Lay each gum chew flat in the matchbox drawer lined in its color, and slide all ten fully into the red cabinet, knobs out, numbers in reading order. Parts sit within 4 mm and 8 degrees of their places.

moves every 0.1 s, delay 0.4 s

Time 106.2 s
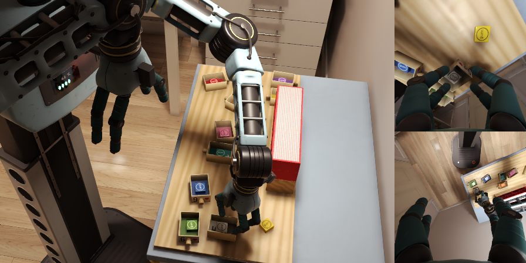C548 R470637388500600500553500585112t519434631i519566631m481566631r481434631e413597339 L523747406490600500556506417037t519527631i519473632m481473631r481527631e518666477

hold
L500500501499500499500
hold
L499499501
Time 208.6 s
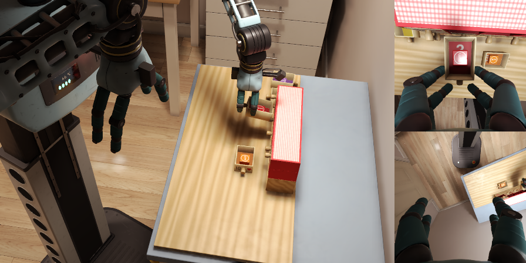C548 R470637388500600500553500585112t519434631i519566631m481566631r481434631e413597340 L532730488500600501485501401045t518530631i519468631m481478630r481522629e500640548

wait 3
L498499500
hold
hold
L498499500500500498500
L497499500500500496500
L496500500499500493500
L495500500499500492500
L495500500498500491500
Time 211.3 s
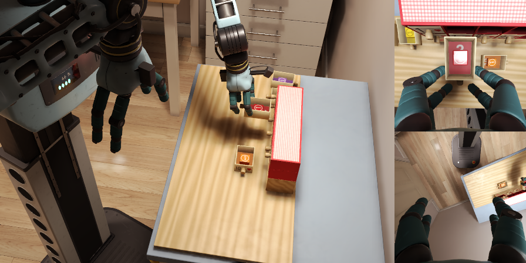C548 R470637388500600500553500585112t519434631i519566631m481566631r481434631e413597340 L530731488520598497483501401045t518530631i519469631m481477630r481523630e497636550

L517499496
L519499496t500495499i500509499r500501500
L520499496i500508499m500499500
L519499496
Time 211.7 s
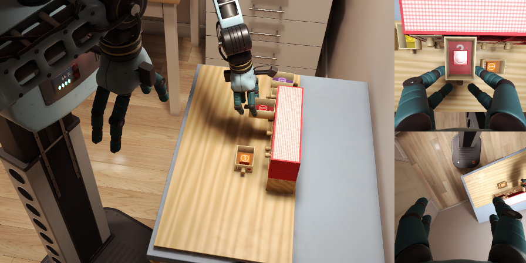C548 R470637388500600500553500585112t519434631i519566631m481566631r481434631e413597340 L534731487521598495483499401045t518530631i519469631m481478630r481522630e497636550

L516499496
L511499497t500498500i500504500
Lt500501500i500501500m500501500
Lt500502500i500498500m500498500r500502500
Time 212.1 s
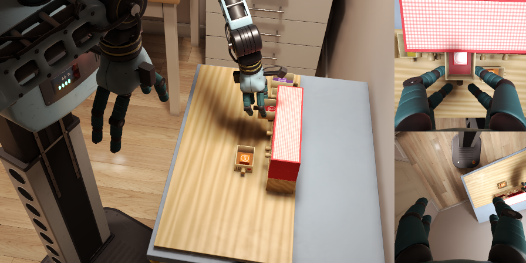C548 R470637388500600500553500585112t519434631i519566631m481566631r481434631e413597340 L540731486521598495483499401045t518530631i519469631m481478630r481523630e499638549

L499499500t500504500i500496500m500496500r500504500
Lt500507500i500492500m500488501r500511501
Lm500488501r500511501
Lt500503500i500498500m500490501r500510501
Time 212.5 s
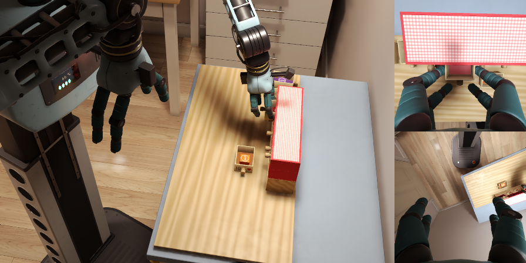C548 R470637388500600500553500585112t519434631i519566631m481566631r481434631e413597340 L544731485522597495483499401047t518531631i519468631m481477630r481523630e500640547

hold
L493499501t500499500
L483499503501500501500
L478499503m500499500
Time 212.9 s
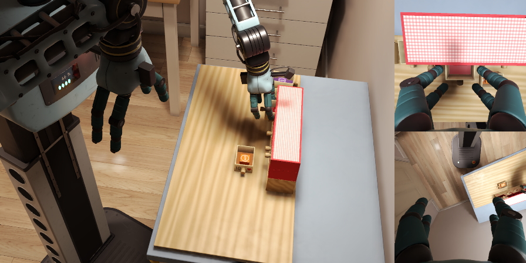C548 R470637388500600500553500585112t519434631i519566631m481566631r481434631e413597340 L544731486522597495483499401060t518538631i519461631m481467631r481532631e500640547

L480500502
L484501499
L483502495501500501500
L482503488
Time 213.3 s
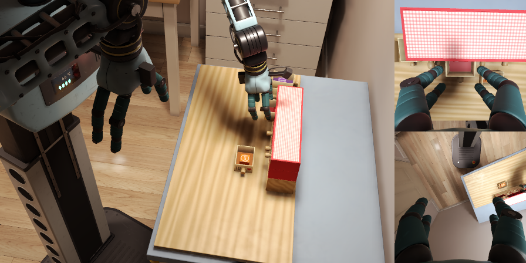C548 R470637388500600500553500585112t519434631i519566631m481566631r481434631e413597340 L540731486521598495483499401059t518537631i519462631m481464631r481536631e499639548

L482504480501500501500
L487504478501500501500
L494503480
L503501486
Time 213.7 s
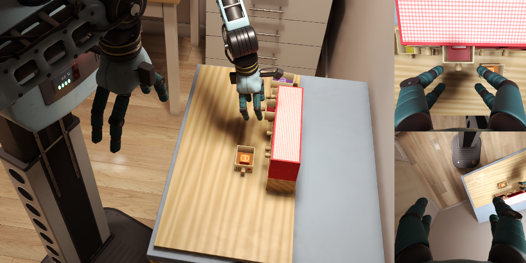C548 R470637388500600500553500585112t519434631i519566631m481566631r481434631e413597340 L536731486521598496483500401059t518537631i519462631m481463631r481536631e499639549

L511500491
L517499495
L519499496
L516499497
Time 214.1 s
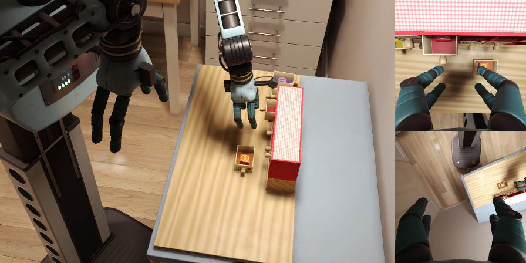C548 R470637388500600500553500585112t519434631i519566631m481566631r481434631e413597340 L532733479520598497483501401059t518537631i519462631m481463631r481536631e501643546

L510499498
hold
hold
hold
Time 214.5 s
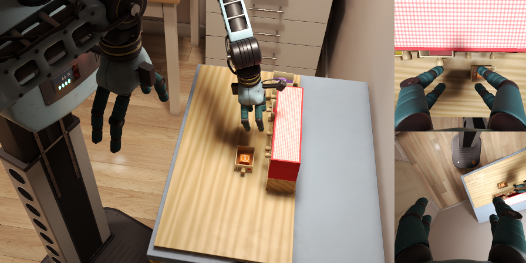C548 R470637388500600500553500585112t519434631i519566631m481566631r481434631e413597340 L538733477519598497483501401059t518537631i519462631m481463631r481536631e503645544

Li500501500
hold
hold
L498501504
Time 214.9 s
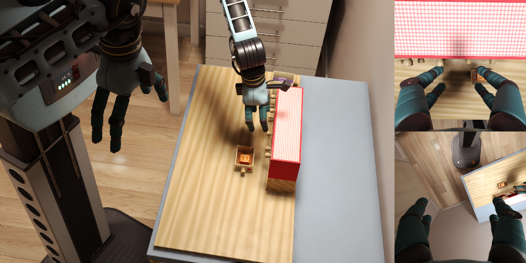C548 R470637388500600500553500585112t519434631i519566631m481566631r481434631e413597340 L540733477519598497483501401059t518537631i519462631m481463631r481536631e504646543

L496502510t500501500i500499500m500499500r500502500
L494506526i500499500
L492511543500500501500
L494515560m500499500
L498518570
L505518575
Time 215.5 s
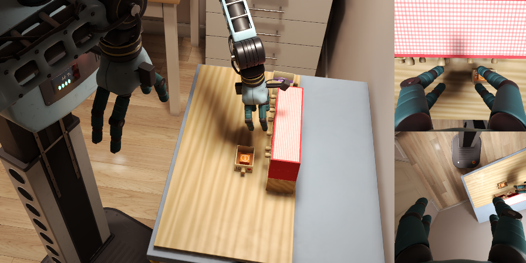C548 R470637388500600500553500585112t519434631i519566631m481566631r481434631e413597340 L539733479520598497483500401058t518537631i519463631m481463631r481537631e504646544

L510519576e483482512
L517518572501499501500
L523517564
L531513546
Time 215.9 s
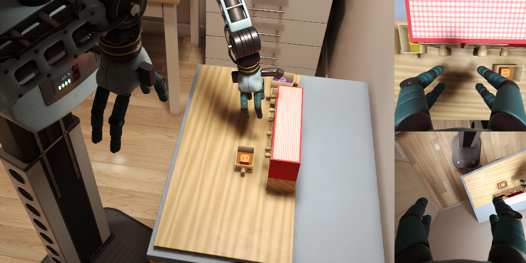C548 R470637388500600500553500585112t519434631i519566631m481566631r481434631e413597340 L538739500519598497483500401060t518538631i519462631m481462631r481538631e496635550

L536509527
L532504509
L524501499
hold
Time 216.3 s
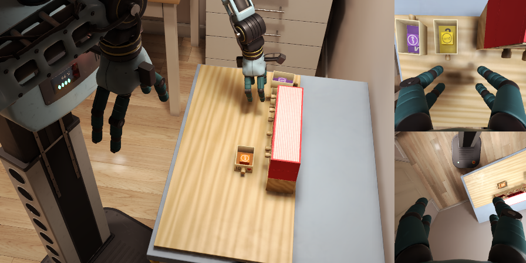C548 R470637388500600500553500585112t519434631i519566631m481566631r481434631e413597339 L545745522517598497484500401060t518538631i519462631m481462631r481538631e494634552

hold
L500499499
hold
hold
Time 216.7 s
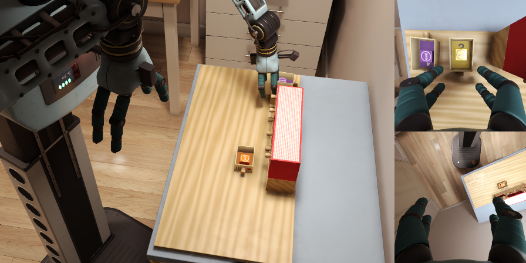C548 R470637388500600500553500585112t519434631i519566631m481566631r481434631e413597339 L554747524517598498484500401060t518538631i519462631m481462631r481538631e496637550

hold
L499505499
L499511499
L499517499
L499520500
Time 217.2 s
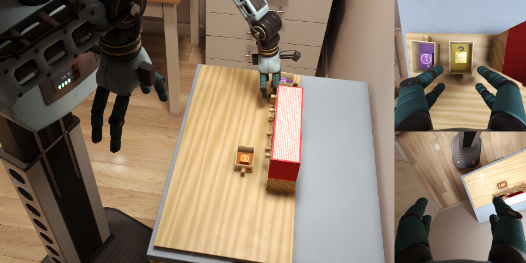C548 R470637388500600500553500585112t519434631i519566631m481566631r481434631e413597339 L555747524518598498484501401060t518538631i519462631m481462631r481538631e497638550

L499518500
L499514500
L499508500
hold
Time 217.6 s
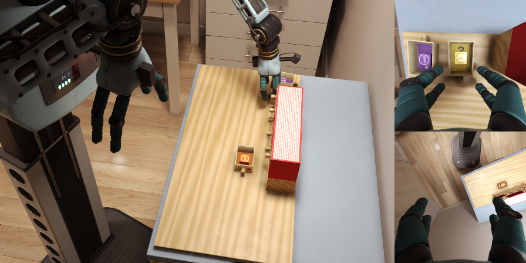C548 R470637388500600500553500585112t519434631i519566631m481566631r481434631e413597339 L555750524518598498484501401060t518538631i519462631m481462631r481538631e498640549

hold
Lt500494500i500505500m500505500r500495500
Lt500490500
Lt500495500i500505500m500505500r500495500
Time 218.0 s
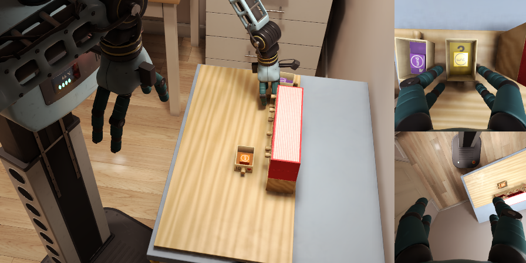C548 R470637388500600500553500585112t519434631i519566631m481566631r481434631e413597339 L555755524517598498484501401060t518538631i519462631m481462631r481538631e500643547

Lt500495500i500505500m500505500r500495500
Lt500499500i500505500m500505500r500495500
Li500500499r500495500
Lt500497499i500505499m500504499
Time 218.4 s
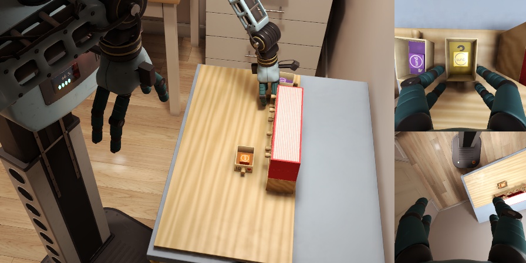C548 R470637388500600500553500585112t519434631i519566631m481566631r481434631e413597339 L555755524518598498484501401052t518533631i519465631m481465631r481535631e500643547

Lt500493499i500509499m500507499r500493499
L499498499
L499492499t500493499i500511499m500506499r500494499
L499485499
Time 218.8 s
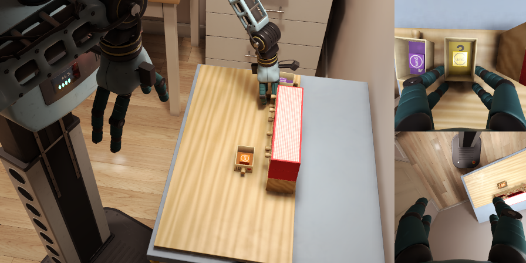C548 R470637388500600500553500585112t519434631i519566631m481566631r481434631e413597339 L555755524518598498484501401048t518531631i519467631m481470631r481530631e500643547

L499475501
L498469502t500495499i500509499m500499500r500501500
L495470508t500496499i500507499m500497501r500503500
L490475511i500506499m500496501r500504500
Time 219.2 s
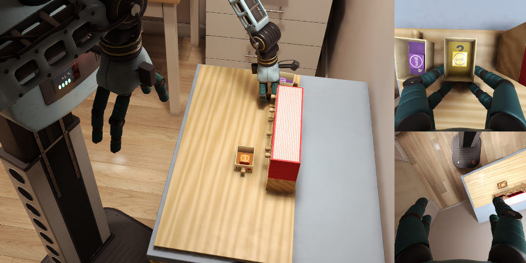C548 R470637388500600500553500585112t519434631i519566631m481566631r481434631e413597339 L555755524518598498484501401045t518529631i519468631m481476630r481524630e500643547

L478482504499500499500t500497500i500505500
L467486493t500495499i500509499m500501500r500499500
L460488481t500494499i500511498m500503499r500496500
L459489474t500493499m500504499
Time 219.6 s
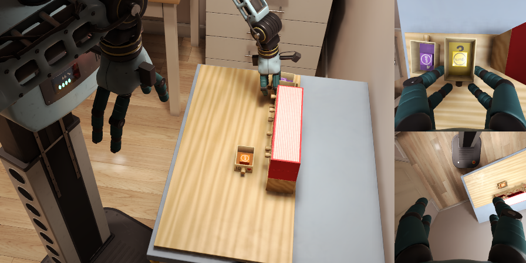C548 R470637388500600500553500585112t519434631i519566631m481566631r481434631e413597339 L555747524518598498484501401045t518529631i519468631m481477630r481524630e497638550

L462491470500501500500
L467492468t500494499i500509498m500501500r500499500
L472493468499500499500t500495499i500507498m500498500r500502500
L475493468499500499500t500496499i500506499m500496501r500504500
